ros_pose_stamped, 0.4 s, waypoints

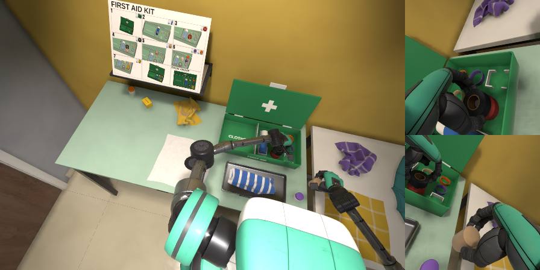R 473 -207 143, 12 1 -99, 99 3 12, 33, tips 16 21 125, 24 70 125, 6 69 125, -10 43 56, -22 42 51. L 595 -17 70, 1 0 -100, -81 59 -1, 46, tips 15 -16 124, 24 -77 125, 7 -78 125, -10 -42 56, -22 -41 51. Base. Camera -14 181 1019, 45 18 -87, 46 -89 5
right_pose: {position: {x: 0.4728, y: -0.2068, z: 0.1432}, orientation: {x: 0.694, y: 0.718, z: 0.045, w: 0.038}}
right_gripper: {position: 0.0327}
right_thumb: {thumb_x: 0.0156, thumb_y: 0.0213, thumb_z: 0.1246}
right_index: {index_x: 0.0240, index_y: 0.0695, index_z: 0.1250}
right_middle: {middle_x: 0.0061, middle_y: 0.0685, middle_z: 0.1249}
right_ring: {ring_x: -0.0098, ring_y: 0.0435, ring_z: 0.0555}
right_little: {little_x: -0.0220, little_y: 0.0417, little_z: 0.0510}
left_pose: {position: {x: 0.5954, y: -0.0174, z: 0.0700}, orientation: {x: -0.455, y: 0.890, z: -0.002, w: 0.003}}
left_gripper: {position: 0.0464}
left_thumb: {thumb_x: 0.0152, thumb_y: -0.0163, thumb_z: 0.1240}
left_index: {index_x: 0.0236, index_y: -0.0774, index_z: 0.1253}
left_middle: {middle_x: 0.0066, middle_y: -0.0780, middle_z: 0.1248}
left_ring: {ring_x: -0.0099, ring_y: -0.0421, ring_z: 0.0564}
left_little: {little_x: -0.0219, little_y: -0.0414, little_z: 0.0509}
base: {forward: 0.0000, left: 0.0000, turn_left: 0.000}

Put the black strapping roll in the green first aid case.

right_gripper: {position: 0.0176}
right_thumb: {thumb_x: 0.0173, thumb_y: 0.0423, thumb_z: 0.1196}
right_index: {index_x: 0.0226, index_y: 0.0592, index_z: 0.1224}
right_middle: {middle_x: 0.0059, middle_y: 0.0607, middle_z: 0.1225}
right_ring: {ring_x: -0.0103, ring_y: 0.0431, ring_z: 0.0555}
right_little: {little_x: -0.0214, little_y: 0.0409, little_z: 0.0513}
left_pose: {position: {x: 0.5959, y: -0.0170, z: 0.0602}, orientation: {x: -0.455, y: 0.890, z: -0.003, w: 0.004}}
left_gripper: {position: 0.0319}
left_thumb: {thumb_x: 0.0142, thumb_y: -0.0333, thumb_z: 0.1220}
left_index: {index_x: 0.0226, index_y: -0.0681, index_z: 0.1240}
left_middle: {middle_x: 0.0066, middle_y: -0.0700, middle_z: 0.1238}
left_ring: {ring_x: -0.0100, ring_y: -0.0422, ring_z: 0.0563}
left_little: {little_x: -0.0216, little_y: -0.0415, little_z: 0.0508}
